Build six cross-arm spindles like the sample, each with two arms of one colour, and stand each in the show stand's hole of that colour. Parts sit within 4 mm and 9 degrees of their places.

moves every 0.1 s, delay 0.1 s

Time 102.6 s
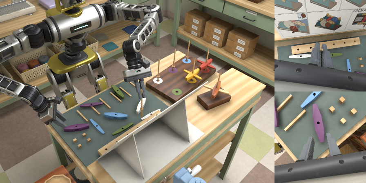C542 R422726448548587509519500402031e331664471 L511693457522583449408500461005e523645553

L535499539501493501500
L535499538501493501500
L535499538501493500500
L535499538500493500500e513498539
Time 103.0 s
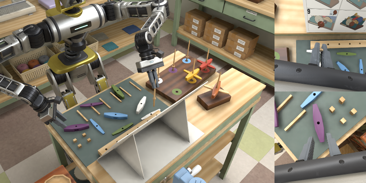C542 R422726448548587509519500402031e331664471 L526693474527583451413500452005e533645569

L535499538500493500500
L535499538500493500500
L536500539501493500500
L535502538501493500500
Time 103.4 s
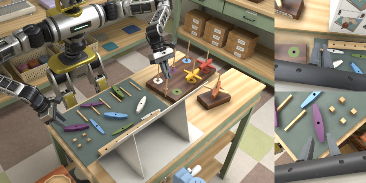C542 R422726448548587509519500402031e331664471 L541692491532583454418500443005e538645586

L533505537500493500500
L528510530500494500500
L518515519500496500500
L508515508
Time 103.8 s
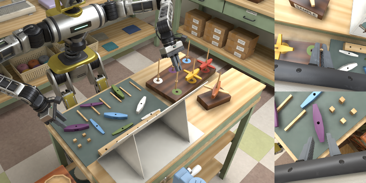C542 R422726448548588509519500402031e331664471 L554694506536583457424499435005e539649601

L502508503
hold
L500500500
hold
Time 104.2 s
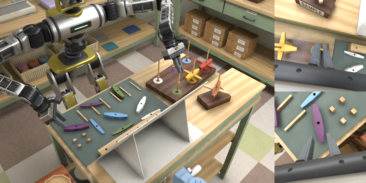C542 R422726448548588509519500402031e331664471 L557698508537583458425500434005e539651603

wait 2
R500507500501501500500 L500504500501500500500e500498498
R500514500 L500509500501500501500e500499498
R500517500 L500511499
R500516500 L500512500
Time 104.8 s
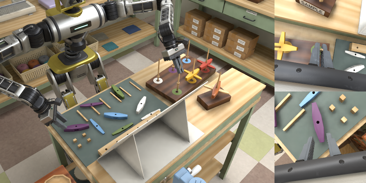C542 R422729448548587509518501402031e331664471 L557700508536584459425500434005e539650603

R500515500 L500515500
R500514500 L499517500
R500509500 L499511500
hold
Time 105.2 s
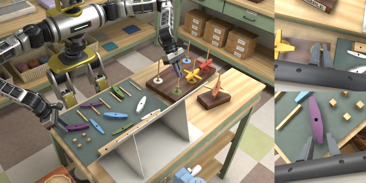C542 R422736448548587509518501402031e332666470 L557706508536584459425500434005e540653602

L500500500
R500499500500500500468
hold
hold
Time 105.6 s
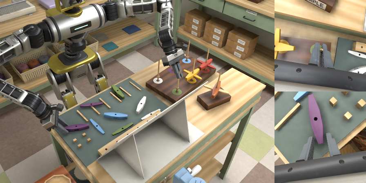C542 R422736448548587509518501402018e332666470 L556707508536584459425500434005e540653602

R500500500
hold
hold
L500500500500500500525
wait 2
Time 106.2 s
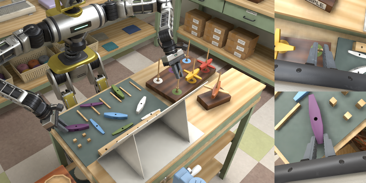C542 R422736448548587509518501402017e332666470 L556707508536584459425500434028e540653602

hold
R500493500 L500492500
R500480500 L500479500
R508470501500503500500 L498467500500501500500
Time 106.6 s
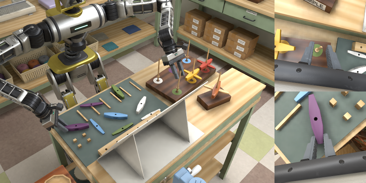C542 R422734448548587509518501402017e332666470 L556705508536584459425500434030e540653602

R520467504500509500500 L494460499501503500500
R532470506500513500500 L487467497502507500500e498486499
R537475508500515500500 L477484495503513501500e498489497
R535482507500515500500e524497483 L470499493504517501500
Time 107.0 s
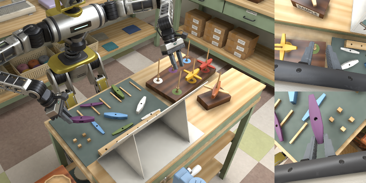C542 R431721450548588503504500400017e334664468 L552691507533584458420501440030e539648602

R528487505500512499500 L468506493504518501500
R518492503500507499500 L468508493504518501500
R507497502 L468509494504519501500
R502499501500501500500 L468509494504519501500
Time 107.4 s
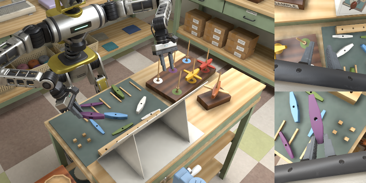C542 R442716452548587495490500401017e343663463 L539693504520588456407502464030e539647600

L468509494504518501500
L467510494504518501500
L468510494504518501500
L469509494504518501500
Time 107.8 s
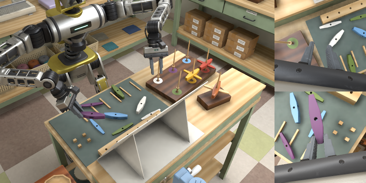C542 R442716452548587495489500401017e344663462 L525697502507590457400503490030e539647596

L468509494504518500500
L468509495504518500500e497497480
L468509495504518500500
L469509495504518500500
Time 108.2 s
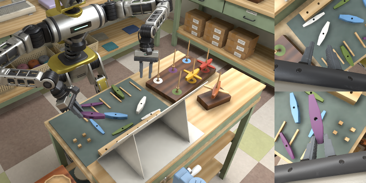C542 R442716452548587495489500401017e344663462 L511701499496593463402502517030e538647588

L469509495504518499500
L470509495503518499500
L470509495503518499500
L470509495503518498500
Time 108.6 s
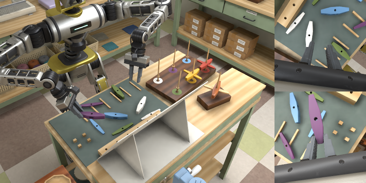C542 R442716452548587495489500401017e344663462 L498705497488595470410502543030e537648579

L469509495503518497500
L469509495503518497500
L470509495503518497500
L471509495503517497500
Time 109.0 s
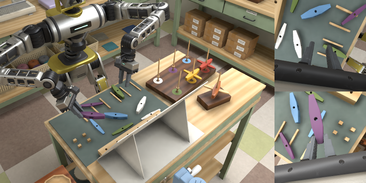C542 R442716452548587495489500401017e344663462 L485709495485596479425503566030e533649568

L470509495503517497500
L470509495502518497500e484501474
L470509495502518497500e483501475
L471509495503518497500e481501475
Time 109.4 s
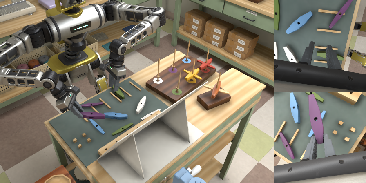C542 R442716452548587495489500401017e344663462 L472713492485598486445503584030e527650556

L471511495503518497500
L471513495502518497500
L472515496502517497500
L477518496502514498500
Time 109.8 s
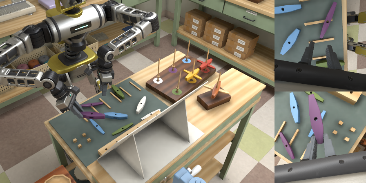C542 R442716452548587495489500401017e344664462 L459718490487599494470501595030e518651545

L485522497501509499500
L493519499501505499500
R500500500 L498510500
hold
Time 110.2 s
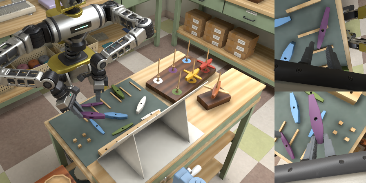C542 R442716452548587495489500401017e344664462 L454726489488599498482499598030e511656539

hold
hold
L500506500
L500513500499499501500
L500516500
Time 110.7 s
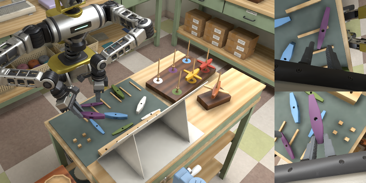C542 R442716452548587495489500401017e344664462 L454727489488599498482500598030e511657539

L500515500
L499515500
L499514500
L500508500
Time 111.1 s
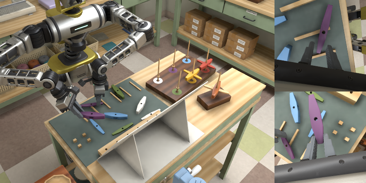C542 R442716452548587495489500401017e344664462 L454733489487599497481500598030e511661539

hold
L500500500
L500500500500500500470
hold
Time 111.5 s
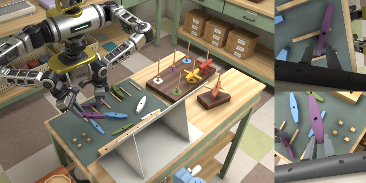C542 R442716452548587495489500401017e344664462 L454736489487599497481500598030e511662538

hold
hold
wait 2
L500486500
L502473502500499500500
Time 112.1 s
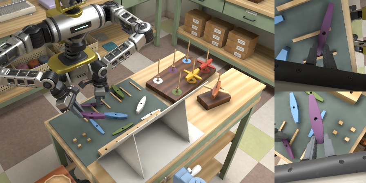C542 R442716452548587495489500401017e344664462 L454735489487599497481500598015e511662538

L510471509500493500500
L518477517500486500500
L523484522500482500500
L524490523500482500500
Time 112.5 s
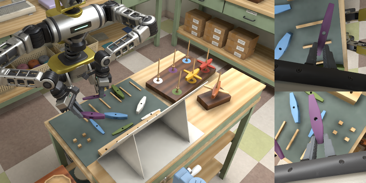C542 R442716452548587495489500401017e343664462 L459724494488599495467501595015e516655543

L524494523501482500500
R501500501 L524495522501481500500e519489526
R509500508 L525496523501481500500
R519500518 L524496523500482500500
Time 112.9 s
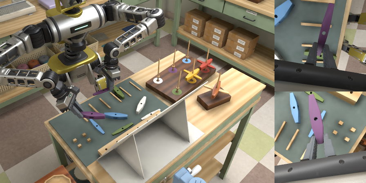C542 R442716453548587495489500401017e344663462 L469721504490599492442500582015e525651554

R530500526 L524497523500482500500
R535500531 L524497523501481500500
R537500533 L525497523501481500500
R538500534 L525496523500482500500
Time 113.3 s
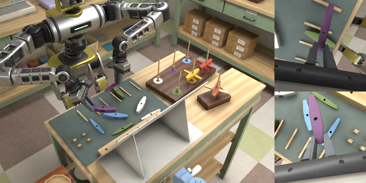C542 R455716464548588495489500401017e355665457 L479720514492599490422500563015e533649568

R538499535e549500491 L525496523500482500500
R538499535e550498494 L524497523501481500500
R537500534 L524497522501481499500
R536500535 L524496520500482499500
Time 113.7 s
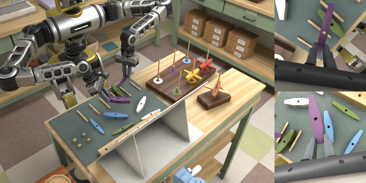C542 R471716479548588495489500401017e376665453 L490718524495599489408500539015e538648583

R533499536 L523496517500482500500e504498532
R529499535 L521497512500483500500
R519500530 L514497499500488500500
R509500524 L506499488501494500500
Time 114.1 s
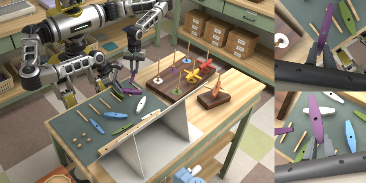C542 R485716494548588495489500401017e397666456 L499716530498599487401500514015e539648596

R503500513 L501499488
R500500505
L500500499499500500500
hold
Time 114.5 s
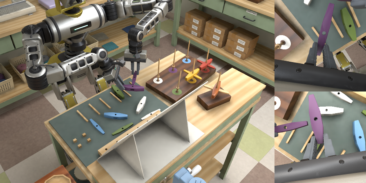C542 R486716499548587495489500401017e403667457 L500716527499599488401500511015e539648593

hold
hold
L500499498500499500500
L499499496501498500500
L499499494
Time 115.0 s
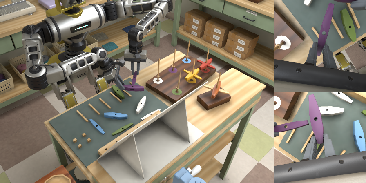C542 R486716499548587495489500401017e402667457 L500716526499599488400500510015e539648593

L499500492
L499500490
L499500488
L498500484
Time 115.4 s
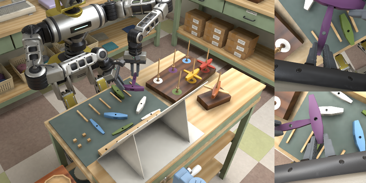C542 R486716499548587495489500401017e402667457 L500716522499599489400500509015e538648589

L497500480
L497500477
L497500477
L498500478
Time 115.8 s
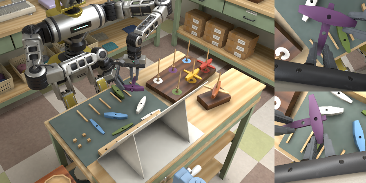C542 R486716499548587495489500401017e402667457 L499716514499599489400500509015e537647581

L498499480
L498499487
L499500495
Le500497501
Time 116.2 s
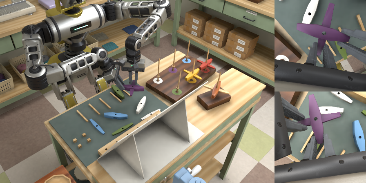C542 R486716499548587495489500401017e402667457 L498716507499599489400500509015e535648574

hold
hold
R500500500500500500513
hold
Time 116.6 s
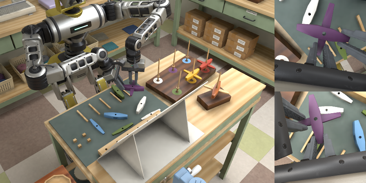C542 R486716499548587495489500401017e402667457 L498716507499599488400500509015e535647574

hold
hold
R499498500
R491489501
R483481503500502500500
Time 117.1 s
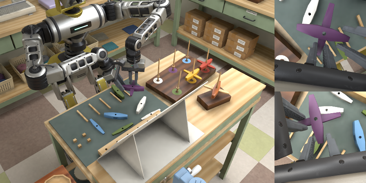C542 R486716499548587495489500401030e402667457 L498716507499599488400500509015e535647574

R481484509500508501500
R483493514500514501500 L501498502500499500500
R488500517500517501500 L503489507500496500500
R491504517501518501500e524497509 L505479515500491500500
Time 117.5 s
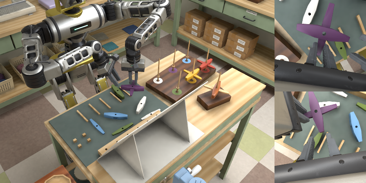C542 R478710502547588490479500402030e402663457 L498716507499599489400500509015e535647574

R493507517501519502500e528500512 L509475527500487500500
R493508517501519502500 L513475538500485501500
R494509518501519501500 L515477543500485500500
R494510518501518501500 L514481545501485500500
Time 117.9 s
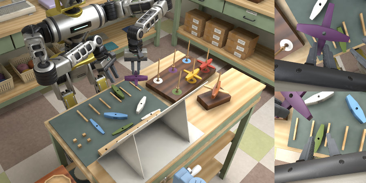C542 R475712510541589479453501412030e412664461 L502706518501599488400500491015e537643586

R494509517501518502500 L515483546501485500500
R493510517501519502500e526502518 L516484547501486500500
R493513518501518502500e526495520 L517485547501486500500
R494517516500517501500e523494518 L518485546501485500500
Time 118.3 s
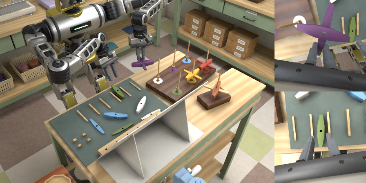C542 R472717517532590470430501428030e424667468 L508698537503599488405500470015e537644609

R495521511500512501500e517496515 L522484544501484500500
R497522506501507501500e509502509 L526484541501484500500
R499514503501503500500 L533484534501484500500
R500505501 L540486526501483500500
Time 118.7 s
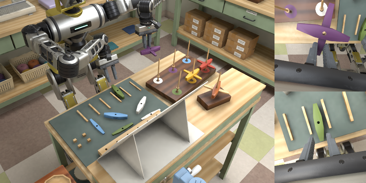C542 R470725522524591465418500442030e431666475 L517691556505599490414499449015e532651630

L546490514501484500500
L546496505501486500500
L536505500501490499500
L523512499500494499500
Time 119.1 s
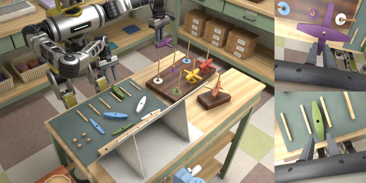C542 R470726522524590465418500443030e431666475 L535687563507599492428499431015e529655636

L511510499
hold
hold
hold
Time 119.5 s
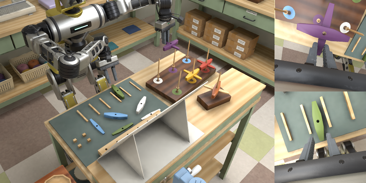C542 R470726522524591465418500443030e431666475 L541691563508599492432500427015e529656636

R500507500 L509501499
R499514501500501501500 L517501498
R499516501 L517503498
R500515500500500500500 L513505499
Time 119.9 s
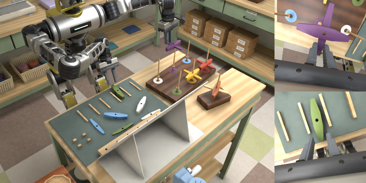C542 R470730523523591465418499443030e431668475 L545691563508599492432499427015e530656635

R500515500 L507508499
R500514500500500500470 L502510500
R500508500 L500512500
L500512499
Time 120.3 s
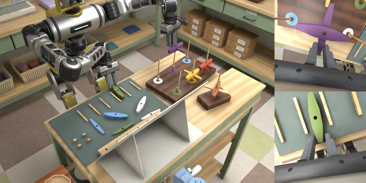C542 R470736523523591465418499443017e431671476 L548695562508599492432500427015e530656635

L500514495
L500517493
L500523500
L500529508
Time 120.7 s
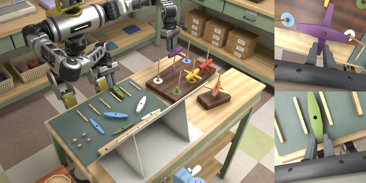C542 R470736523524591465418500443016e431672476 L548702560508599492432500427015e530657635

L500532508
L500532502
L500529499
L500524499
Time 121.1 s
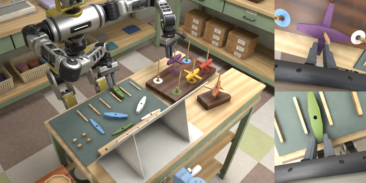C542 R470736523524591465418499443016e431672476 L548715563508599492432500427015e529660638

L500518500
L500512500
hold
hold
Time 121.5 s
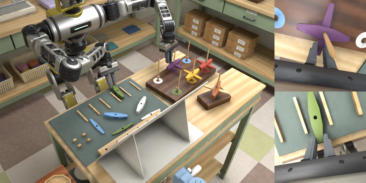C542 R470736523524591465418499443016e432672476 L548722563508599492432500427015e529661637

hold
L500500500500500500513
hold
hold
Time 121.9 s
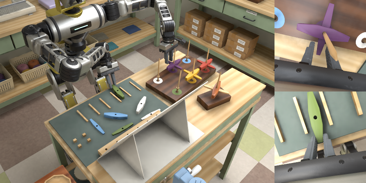C542 R470736523524591465418499443016e431672476 L548722563508599492432500427028e529661637

hold
R500494500 L500493499
R500481500 L498479498500501500500
R498472491500496500500 L488474492500505500493
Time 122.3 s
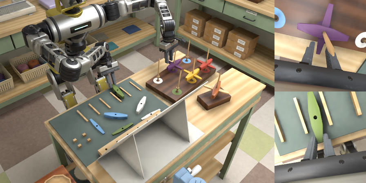C542 R470734523523591465418499443016e431671476 L548720562508599492432500427028e529661637

R493472475500490500500 L472480482500512500500
R489478462500486500500 L461490473500517500500
R488485456500484499500 L457497471500519500500
R487490454500482500500 L456501471500519500500
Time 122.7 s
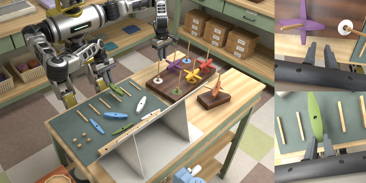C542 R466724511529591469427500431016e421663466 L535713554507599491419500441021e531658633

R487493453500482500500 L456502471500519500500e513488465
R487494453500482500500 L456503471500519500500
R486494453500482500500e433490489 L457503471500519500500
R486494453499482500500e436490495 L459503470500519501500
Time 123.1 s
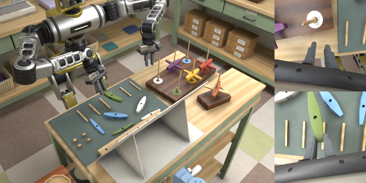C542 R461721491536591479448500414016e393658455 L517714542504599490406501466021e537654618

R486494453499482500500 L463504469500519501500
R486494454500482500500 L467504467499519500500
R486494455500482500500 L471504465499519500500
R488494459500484500500 L477503462500520500500
